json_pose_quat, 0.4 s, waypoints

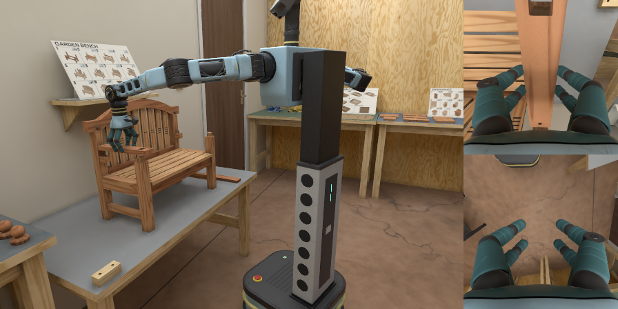R 216 -470 495, 0 0 -100, 100 -1 0, 44, tips 19 -30 131, 19 30 131, -19 30 131, -19 -30 131. L 464 584 361, -1 -1 -100, -29 96 0, 43, tips 18 29 130, 19 -30 131, -19 -30 131, -19 29 131. Base. Camera -678 1105 648, 68 -68 -27, -71 -70 -3
{"right": {"position": [0.216, -0.470, 0.495], "rotation": [0.000, -0.709, -0.705, -0.001], "gripper": 0.044, "thumb": [0.019, -0.030, 0.131], "index": [0.019, 0.030, 0.131], "middle": [-0.019, 0.030, 0.131], "ring": [-0.019, -0.030, 0.131]}, "left": {"position": [0.464, 0.584, 0.361], "rotation": [0.006, 0.144, -0.990, 0.003], "gripper": 0.043, "thumb": [0.018, 0.029, 0.130], "index": [0.019, -0.030, 0.131], "middle": [-0.019, -0.030, 0.131], "ring": [-0.019, 0.029, 0.131]}, "base": [0.000, 0.000, 0.000]}

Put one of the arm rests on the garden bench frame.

{"right": {"position": [0.215, -0.470, 0.495], "ring": [-0.019, -0.029, 0.131]}, "left": {"position": [0.465, 0.586, 0.359], "rotation": [0.001, 0.144, -0.990, -0.002], "gripper": 0.028, "thumb": [0.018, 0.005, 0.122], "index": [0.019, 0.009, 0.114], "middle": [-0.019, 0.009, 0.113], "ring": [-0.019, -0.009, 0.114]}}
